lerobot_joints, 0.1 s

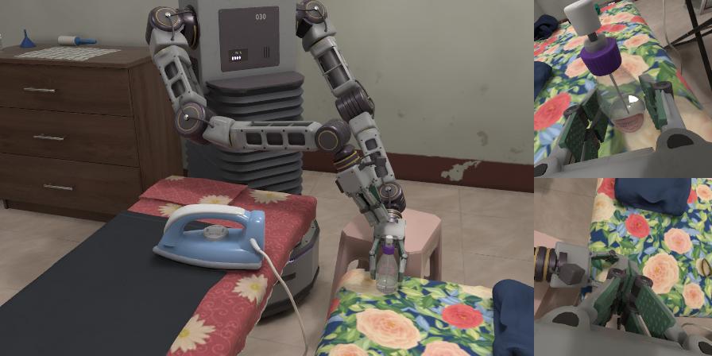R joints 46 5 -45 64 -147 65 2, 744 35 198, 43 32 -84, 58 -82 -1, 0. L joints 38 11 -47 42 -77 18 -76, 772 55 53, 67 -58 -47, -66 -76 -1, 55. Torso joints 147. Camera 1624 -718 781, -82 42 -39, 46 89 -2
{"right_j1.pos": 46.2, "right_j2.pos": 4.9, "right_j3.pos": -44.7, "right_j4.pos": 64.3, "right_j5.pos": -146.8, "right_j6.pos": 64.5, "right_j7.pos": 2.0, "right_grip.pos": 0, "left_j1.pos": 37.5, "left_j2.pos": 11.1, "left_j3.pos": -46.8, "left_j4.pos": 42.3, "left_j5.pos": -76.7, "left_j6.pos": 18.3, "left_j7.pos": -76.1, "left_grip.pos": 49, "t1.pos": 146.6}

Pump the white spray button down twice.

{"right_j1.pos": 52.5, "right_j2.pos": 0.0, "right_j3.pos": -46.2, "right_j4.pos": 51.7, "right_j5.pos": -144.3, "right_j6.pos": 60.3, "right_j7.pos": -0.5, "right_grip.pos": 0, "left_j1.pos": 37.5, "left_j2.pos": 11.2, "left_j3.pos": -46.8, "left_j4.pos": 42.4, "left_j5.pos": -76.7, "left_j6.pos": 18.3, "left_j7.pos": -76.1, "left_grip.pos": 40, "t1.pos": 146.7}
